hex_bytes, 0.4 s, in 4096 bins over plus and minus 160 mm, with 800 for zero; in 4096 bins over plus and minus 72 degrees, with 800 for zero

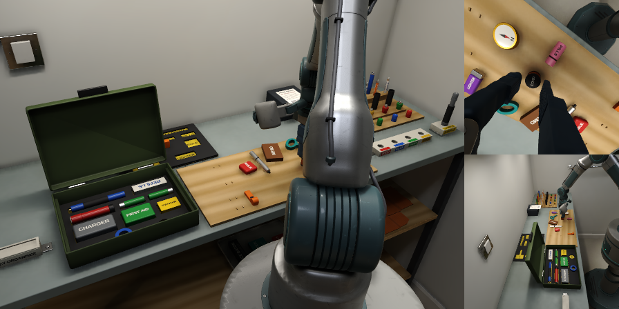R 222 652 944, 1 100 0, -74 0 -68, 37. Base. Camera 1572, 1 57 82, 100 -2 0

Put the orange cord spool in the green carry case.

8037F793A800800800971800800800
